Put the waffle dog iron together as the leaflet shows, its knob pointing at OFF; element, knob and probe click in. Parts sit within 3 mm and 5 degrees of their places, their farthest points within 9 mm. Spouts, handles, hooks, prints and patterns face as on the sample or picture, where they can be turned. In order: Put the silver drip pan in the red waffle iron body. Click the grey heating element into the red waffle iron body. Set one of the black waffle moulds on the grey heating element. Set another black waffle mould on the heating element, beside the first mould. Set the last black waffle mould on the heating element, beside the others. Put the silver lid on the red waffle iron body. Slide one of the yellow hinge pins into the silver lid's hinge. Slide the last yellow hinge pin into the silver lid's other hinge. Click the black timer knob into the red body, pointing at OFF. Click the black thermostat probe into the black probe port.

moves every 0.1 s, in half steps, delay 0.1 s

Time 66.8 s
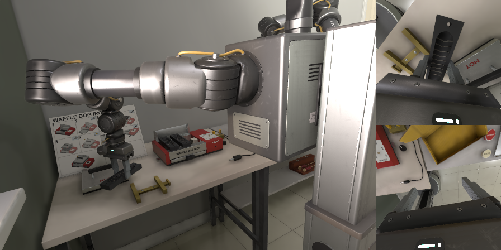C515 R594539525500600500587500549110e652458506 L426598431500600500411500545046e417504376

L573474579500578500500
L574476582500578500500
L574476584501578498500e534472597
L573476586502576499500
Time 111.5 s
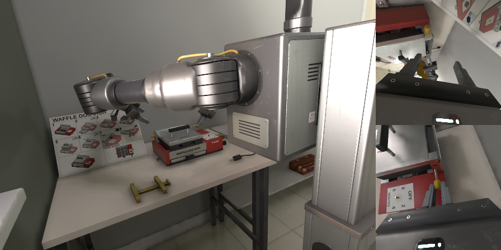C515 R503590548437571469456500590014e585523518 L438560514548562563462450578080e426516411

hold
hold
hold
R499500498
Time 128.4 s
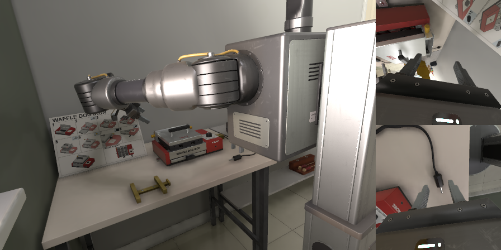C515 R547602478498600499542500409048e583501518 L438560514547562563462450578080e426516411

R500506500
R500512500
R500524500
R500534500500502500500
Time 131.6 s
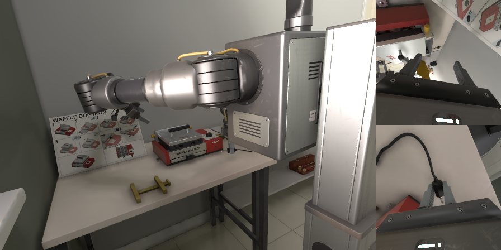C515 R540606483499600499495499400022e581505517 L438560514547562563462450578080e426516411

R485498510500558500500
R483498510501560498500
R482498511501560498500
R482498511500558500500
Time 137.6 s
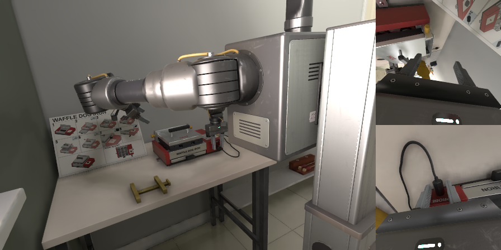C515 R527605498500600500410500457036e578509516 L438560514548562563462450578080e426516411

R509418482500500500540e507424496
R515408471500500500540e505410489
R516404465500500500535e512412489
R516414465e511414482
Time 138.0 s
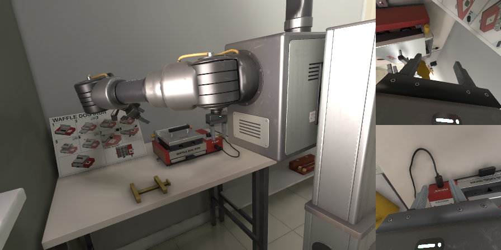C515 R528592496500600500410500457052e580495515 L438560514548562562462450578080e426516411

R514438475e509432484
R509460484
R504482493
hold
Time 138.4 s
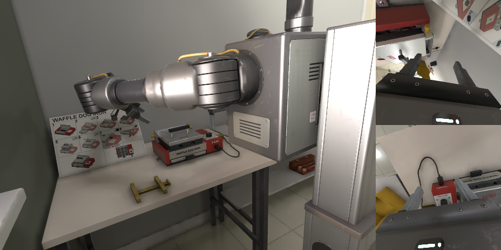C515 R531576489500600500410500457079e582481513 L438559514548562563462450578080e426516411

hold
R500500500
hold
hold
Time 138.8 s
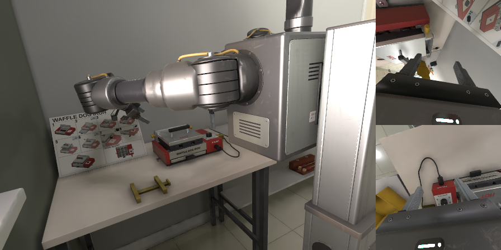C515 R531574489500600500410500457079e583481513 L438560514548562563462450578080e426516411

hold
hold
hold
hold
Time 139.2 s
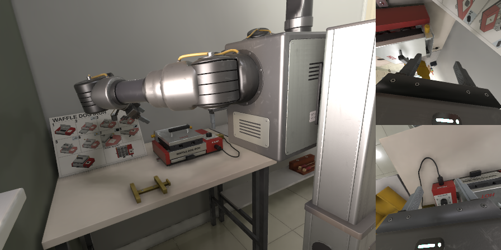C515 R531574489500600500410500457079e583481513 L438560514547562563462450578080e426516411

hold
hold
hold
hold
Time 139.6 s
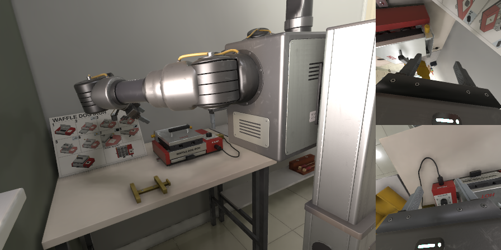C515 R531574489500600500410500457079e583481513 L438560514547562563462450578080e426516411

done
